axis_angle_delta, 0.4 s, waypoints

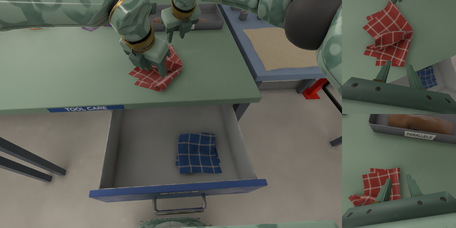R 734 -51 940, 43 10 -90, 38 -92 8, 40. L 557 22 943, 29 -18 -94, -55 -84 -1, 44. Base. Head -3 56. Camera 176 -4 1270, 56 -3 -83, -5 -100 0

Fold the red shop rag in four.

right position: 0.9 0.5 -0.8; rotation: 0.04 -0.21 -0.98 13.0
left position: 0.1 -0.4 -0.9; rotation: -0.47 -0.66 -0.58 2.2
base: 0.0 0.0 0.0
